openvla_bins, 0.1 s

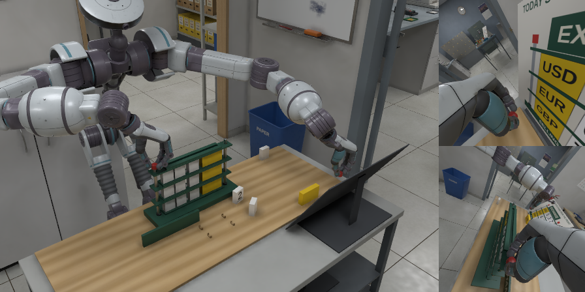R -213 54 1360, -4 86 51, 92 -17 36, 11, tips 22 40 153, 29 73 154, 5 71 154. L 461 94 1583, 1 86 51, -89 24 -39, 11, tips 22 -41 153, 29 -73 155, 6 -72 155. Base. Camera 988, 0 -86 -51

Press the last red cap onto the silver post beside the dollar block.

128 130 129 128 128 128 0 128 132 126 128 126 127 128 126 127 128 128 128 128 128 128 0 128 128 128 128 128 128 128 128 128 128 128 128
